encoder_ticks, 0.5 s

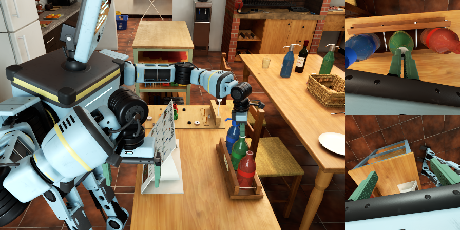R joints 114 54 -72 103 104 -115 -56, 421 -298 443, 0 -1 -100, -94 -34 0, 110. L joints 96 43 -83 66 80 -82 30, 614 367 228, 17 2 -99, 11 -99 0, 8. Torso joints 499. Base. Camera 699 -749 941, -31 80 -50, 93 37 2
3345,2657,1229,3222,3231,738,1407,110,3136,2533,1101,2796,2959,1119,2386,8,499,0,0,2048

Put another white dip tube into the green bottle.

3345,2657,1229,3222,3231,738,1408,110,3136,2534,1102,2796,2960,1119,2385,19,499,0,0,2048
